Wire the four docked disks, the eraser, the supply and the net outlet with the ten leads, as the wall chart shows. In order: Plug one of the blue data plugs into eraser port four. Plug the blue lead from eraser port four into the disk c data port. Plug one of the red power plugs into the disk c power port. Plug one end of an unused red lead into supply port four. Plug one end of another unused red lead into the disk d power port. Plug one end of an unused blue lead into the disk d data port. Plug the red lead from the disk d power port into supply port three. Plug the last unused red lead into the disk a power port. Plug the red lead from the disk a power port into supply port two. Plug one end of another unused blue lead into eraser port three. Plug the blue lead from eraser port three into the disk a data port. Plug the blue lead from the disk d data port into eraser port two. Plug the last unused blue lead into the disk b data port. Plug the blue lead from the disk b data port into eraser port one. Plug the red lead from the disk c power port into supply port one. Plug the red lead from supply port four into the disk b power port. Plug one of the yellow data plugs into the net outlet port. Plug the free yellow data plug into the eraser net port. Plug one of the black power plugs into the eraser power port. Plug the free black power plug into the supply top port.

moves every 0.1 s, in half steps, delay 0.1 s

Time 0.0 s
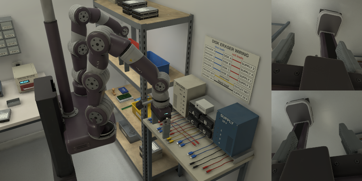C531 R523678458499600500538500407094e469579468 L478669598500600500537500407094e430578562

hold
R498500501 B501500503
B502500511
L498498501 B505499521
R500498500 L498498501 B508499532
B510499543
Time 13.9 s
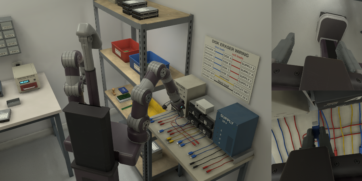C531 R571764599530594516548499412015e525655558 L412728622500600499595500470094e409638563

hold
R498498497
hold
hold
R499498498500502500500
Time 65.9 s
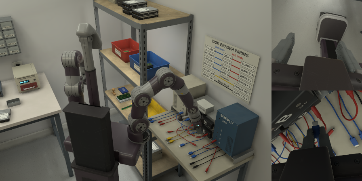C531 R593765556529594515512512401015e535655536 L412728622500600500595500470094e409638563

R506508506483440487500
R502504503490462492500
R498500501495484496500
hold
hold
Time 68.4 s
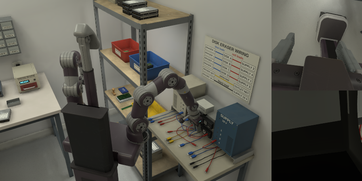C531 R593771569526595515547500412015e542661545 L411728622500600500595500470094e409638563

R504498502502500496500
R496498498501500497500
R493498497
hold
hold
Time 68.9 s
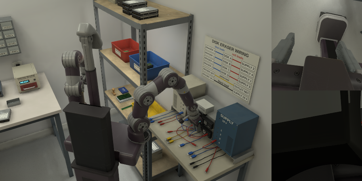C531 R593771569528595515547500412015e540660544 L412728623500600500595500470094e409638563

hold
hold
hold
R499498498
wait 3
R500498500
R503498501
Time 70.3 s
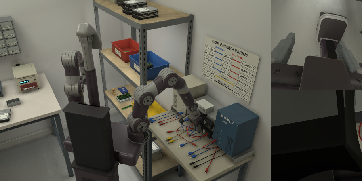C531 R594771569527595515547500412015e540660544 L412728622500600500595500470094e409638563

hold
R505500504500500500500
hold
R505500501
R505502504
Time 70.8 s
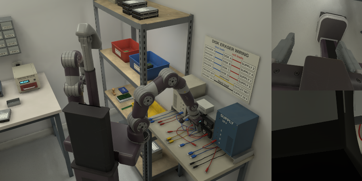C531 R594771569527595514547500412015e540660544 L412728622500600500595500470094e409638563

R503500505
R503498505
R505498504
R507496503499500498500
R508498505498500497500
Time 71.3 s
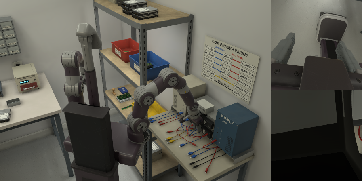C531 R594771569527595514547500412015e541660544 L412728622500600500595500470094e409638563

R508498505
R508498505
R507496503499500498500
hold
R507498503500500500500
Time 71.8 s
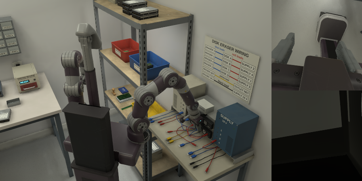C531 R594771569527596512547498412015e541660545 L412728622500600500595500470094e409638563

R507498503500500500500
hold
R505498501500500500500
R505498501500500500500
R507498503500500500500
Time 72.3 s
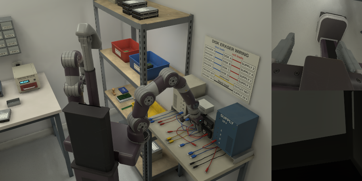C531 R594771569525596511547498412015e541660545 L412728622500600500595500470094e409638563

R505500501
hold
R505500504
R505498504
hold
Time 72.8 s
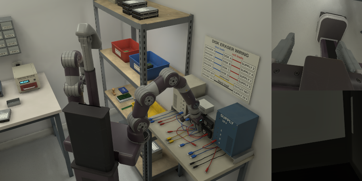C531 R594771569525596510547498412015e541660546 L412728622500600500595500470094e409638563

hold
R507498503501500497500
hold
R505496504
R505496504501500497500
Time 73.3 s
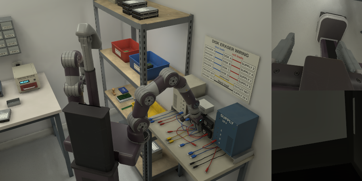C531 R594771569525596510546497411015e541660546 L412728622500600500595500470094e409638563

R507498500
hold
hold
hold
R507502500
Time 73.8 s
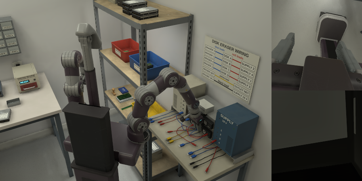C531 R594771569525596510547497412015e541660546 L412728622500600500595500470094e409638563

hold
hold
R507504500
R507504503
R505504504
hold
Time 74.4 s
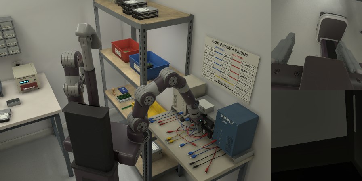C531 R594771569525596510546497411015e541660546 L412728622500600500595500470094e409638563

hold
R505502504
R504502507
R505500504
R505498504
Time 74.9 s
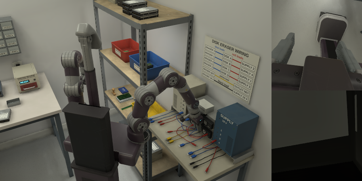C531 R594771569526596509546497411015e541660546 L412728622500600500595500470094e409638563

hold
hold
R507496503
R507496500
hold
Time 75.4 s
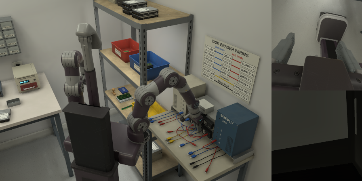C531 R594771569525596510546497411015e541660546 L412728622500600500595500470094e409638563

R509496499
R508498498
R510498497
hold
R511500496
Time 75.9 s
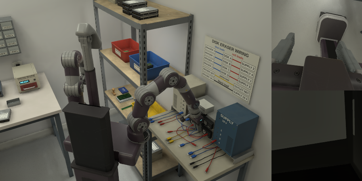C531 R594771569524596510547497412015e541660545 L412728622500600500595500470094e409638563

R510502494
R509504495
R510506497
R509504499502502499500
R505502501504502502500
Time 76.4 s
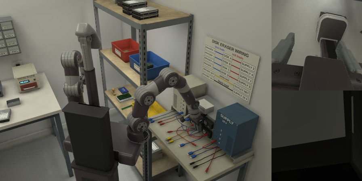C531 R594771569525596511547498412015e542660545 L411728622500600500595500470094e409638563

R505500504505502504500
R503498505505500501500
R504498507505500501500
R502496508
R504494507502500499500
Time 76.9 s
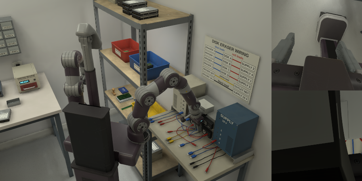C531 R594771569522596514547502412015e542660545 L412728622500600500595500470094e409638563

R503494505497500495500
R505496504496500493500
R504496507
hold
hold
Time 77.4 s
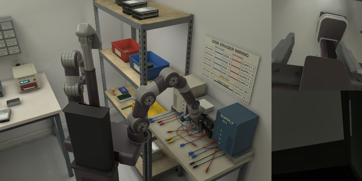C531 R594771569524596511546498411015e541660546 L412728622500600500595500470094e409638563

R503496510
hold
R502496511
R501494513502498499500
hold
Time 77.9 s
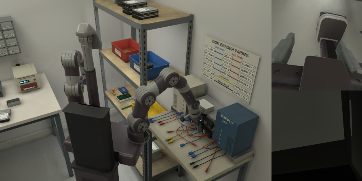C531 R594771569524596510546498411015e541660546 L412728622500600500595500470094e409638563

hold
R498498501500500500500
hold
hold
hold
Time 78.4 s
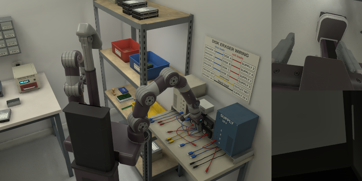C531 R594771569524597509545498411015e541660546 L412728622500600500595500470094e409638563

hold
R506498510508496493500
R515498514511494487500
R525498518511494487500
R531498521507496489500
hold
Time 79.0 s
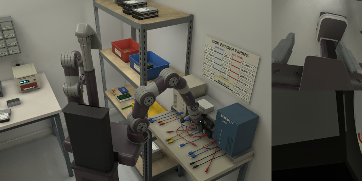C531 R595771570528595515547500412015e542661545 L412728622500600500595500470094e409638563

R525496518
hold
hold
R509496511502500496500
R496494505502500499500
R493494504
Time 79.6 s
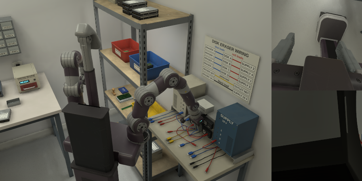C531 R595771570528595514547499412015e542661545 L412728622500600500595500470094e409638563

hold
hold
R496496500500500500500
hold
hold
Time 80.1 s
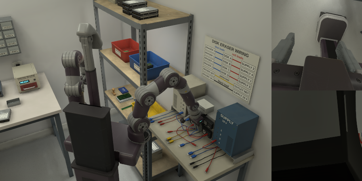C531 R595771570528595514547499412015e541660545 L412728622500600500595500470094e409638563

hold
R497498499
R497498499500500500500
hold
hold
R499498498
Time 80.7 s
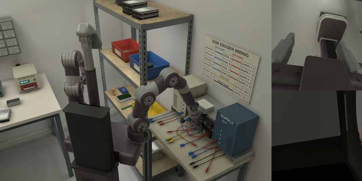C531 R595771570528595514547499412015e541660545 L412728622500600500595500470094e409638563

hold
hold
hold
hold
R499498498500500500510
R499498498500500500507
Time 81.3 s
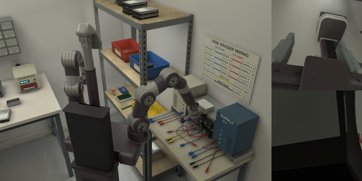C531 R595771570528595514547500412015e541660545 L412728622500600500595500470094e409638563

hold
hold
R492486498500502500500
R479460492501510502500
R470442481500528504500
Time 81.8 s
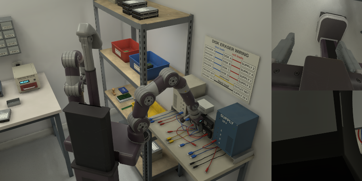C531 R595769569528595514546500411022e541660544 L412728622500600500595500470094e409638563

R469444467500558507500
R471462452500580507500
R473478435496592505500
R474502429494592501500
R476530440492592495500
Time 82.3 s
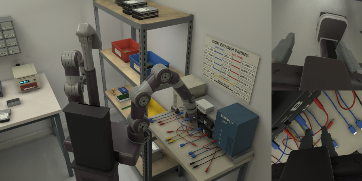C531 R587759558527596496488500401022e530652541 L412728622500600499595500470094e409638563

R480558458495586491500
R489582481497574490500
R494588494498554492500
R497578499499530494500
R497552499
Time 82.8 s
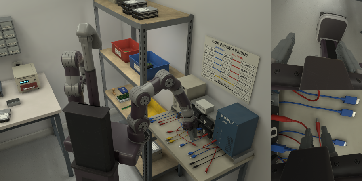C531 R584777551524594476431499427022e535663546 L412728622500600500595500470094e409638563

R497524499
hold
hold
hold
R499502498
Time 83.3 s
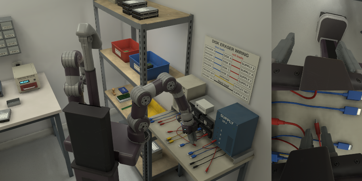C531 R584782551525594476430500428022e538669548 L412728622500600500595500470094e409638563

R498506497
R498508497
R500510496
R501510497
R499508498
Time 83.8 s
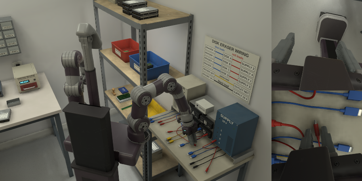C531 R584784550525594476430500428022e538670548 L412728622500600500595500470094e409638563

R499508498
R502508496
R504508495
R499498498
hold
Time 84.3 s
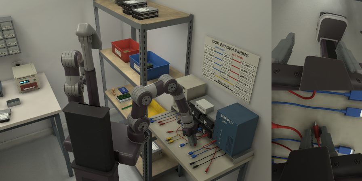C531 R584786550525594476430500428021e540672548 L412728622500600500595500470094e409638563

hold
hold
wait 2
R500498500500500500478
hold
hold
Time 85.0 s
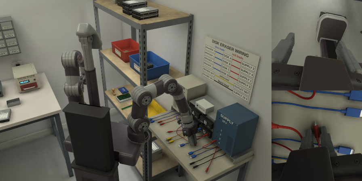C531 R584786550525594476430500428020e539671548 L412728622500600500595500470094e409638563

hold
hold
R497478499500498500500
R495446499501494502500
R487418494503472505500
R476404484503442510500
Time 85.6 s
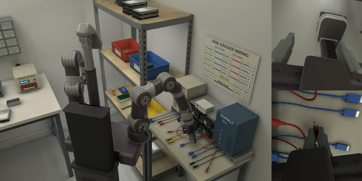C531 R584779550525594478433500425009e537668547 L412728622500600499595500470094e409638563

R489404474503426510500
R516412465501424506500
R546432456499430503500
R567456449498432501500
R580474443499434498500
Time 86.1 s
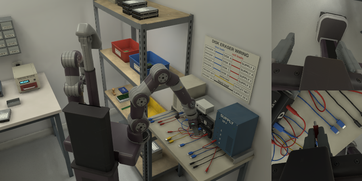C531 R588758542528596497489500401009e528649535 L412728622500600499595500470094e409638563

R584492441499436494500
R580502443501438490500
R569506452501446490500
R553506464502458492500
R530504480501476495500
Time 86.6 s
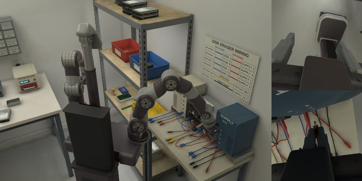C531 R608757529530595514541501409009e540653524 L412728622500600500595500470094e409638563

hold
hold
hold
hold
hold
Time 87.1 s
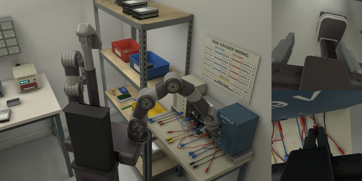C531 R611758527530594516547500412009e543655522 L412728622500600500595500470094e409638563

R497498502
hold
hold
hold
R494504513499500498500
R489510528501500497500
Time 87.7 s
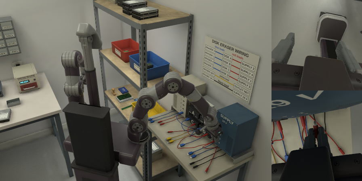C531 R610758528530594516547500412009e543655522 L412728622500600500595500470094e409638563

R486514536
R487514538501500497500
R493510532501500497500
R498506524
R504502514502498499500
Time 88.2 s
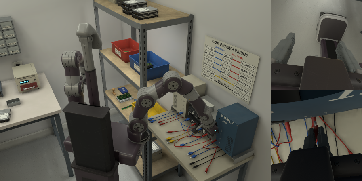C531 R608761536532593516547499412009e543656526 L412728622500600500595500470094e409638563

R507500508
R510498506
R511498507
R514498508501500497500
R519498512502500496500
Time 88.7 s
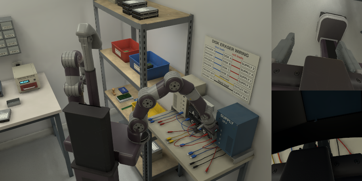C531 R610762538532593517547500412010e544657527 L412728622500600500595500470094e409638563

R523498515503500493500
R528498516
R528498516503500493500
hold
hold
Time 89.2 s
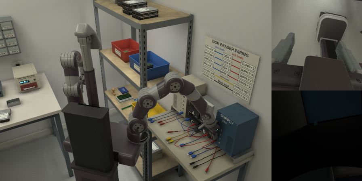C531 R612762539533593518547500412009e546658528 L411728622500600500595500470094e409638563

hold
R507498508501498497500
R496496500500498500500
R493496500
R494496501500500500500
hold
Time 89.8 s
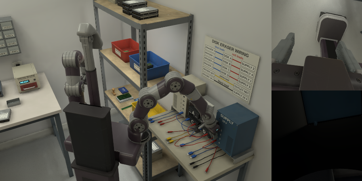C531 R612762539533593517547500412009e545657527 L413728622500600500595500470094e409638563

hold
R497496499500500500500
hold
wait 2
R497498499
hold
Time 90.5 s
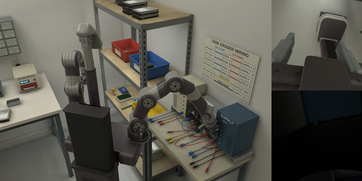C531 R612762539533593517547499412009e545657528 L412728622500600500595500470094e409638563

hold
hold
R497498499500500500512
hold
hold
hold
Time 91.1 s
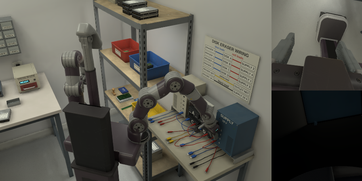C531 R612762539533593517547499412021e545657528 L412728622500600500595500470094e409638563

hold
R488482500498496501500
R473458497496488500500
R453444511488468500500
R437448531478442502500
R427462550469422502500
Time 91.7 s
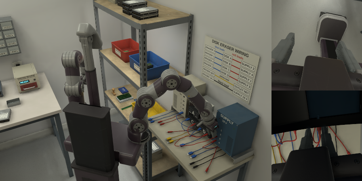C531 R607755539531593517556496417021e539652528 L412728622500600500595500470094e409638563

R425480561467414503500
R424494568471414506500
R423504571474414506500
R419510576475412508500
R418514577478412511500
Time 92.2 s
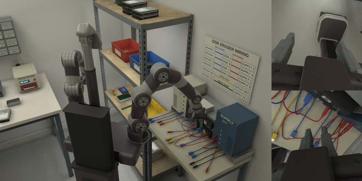C531 R588751554519598510596483478021e528647535 L412728622500600500595500470094e409638563

R418516577481412511500
R420518573484412512500
R420518573488412514500
R421518575490412518500
R420520577492412518500
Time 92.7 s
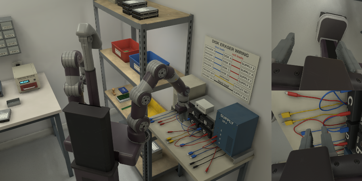C531 R568755573505600502584495554021e525648544 L412728622500600500595500470094e409638563

R422522576493412520500
R425522577497414523500
R424524580500414523500
R429530577504416526500
R433538572506414529500
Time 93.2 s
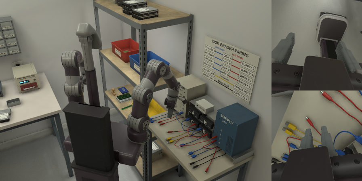C531 R548760593489599493522509597021e525653559 L412728622500600500595500470094e409638563

R453556554507420528500
R475578529509428527500
R492582510509448520500
R498570501507470512500
R499544498
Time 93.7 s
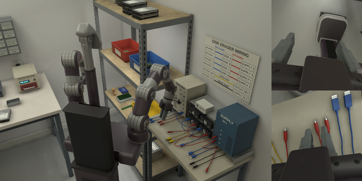C531 R539776604474595485457502590021e530668575 L412728623500600500595500470094e409638563

R499520498
R500504500502500499500
hold
R499498498
hold
hold
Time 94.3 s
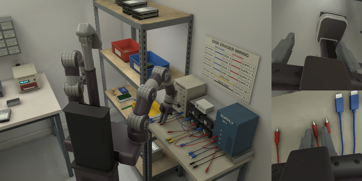C531 R539782604473595486453500588021e532672578 L412728623500600499595500470094e409638563

R501498497
hold
R501498497
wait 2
R500508496
R500516493
R500518493
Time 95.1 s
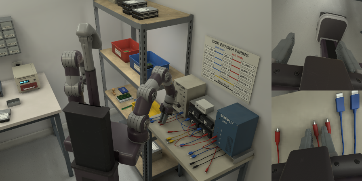C531 R539783604473595486453500588021e532672578 L412728622500600499595500470094e409638563

R501514497
R502506499500500500500
R499500498
hold
hold
